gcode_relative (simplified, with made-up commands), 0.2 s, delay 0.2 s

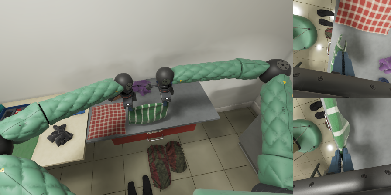R 652 -57 958, 0 -1 -100, 99 -15 0, 7. L 683 141 957, 0 0 -100, 99 -16 0, 3. Base. Camera 145 148 1645, 64 -13 -75, -28 -96 -7

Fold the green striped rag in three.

T1 G91 G1 X0.0 Y0.0 Z0.0 A0.0 B0.0 C0.0 S4.9
T2 G91 G1 X0.0 Y0.0 Z0.0 A0.0 B0.0 C0.0 S0.3
